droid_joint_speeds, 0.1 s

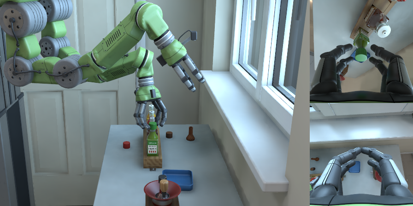R joints 14 -5 84 54 49 -118 119, 629 -300 397, 61 0 -79, 0 -100 0, 0, tips 18 -6 146, 18 7 145, -18 24 146, -18 -24 146. L joints -30 -5 52 66 49 -122 -74, 492 -73 165, 15 -23 -96, 85 53 0, 42, tips 18 29 147, 18 -29 147, -18 -29 146, -18 29 147. Torso joints 772. Base. Camera 504 -1448 719, 0 95 -32, 100 0 1

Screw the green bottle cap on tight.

[0.00, 0.00, 0.00, 0.00, 0.00, 0.00, 0.00, 1.00, 0.000, 0.000, 0.000, 0.000, 0.000, 0.000, 0.000, 0.000, 0.000, 0.000, 0.000, 0.000, -0.21, -0.26, 0.08, 0.21, -0.62, 0.42, 1.19, 0.67, 0.000, 0.000, 0.000, 0.000, 0.000, 0.000, 0.000, 0.000, 0.000, 0.000, 0.000, 0.000, 0.000, 0.000, 0.000, 0.00]
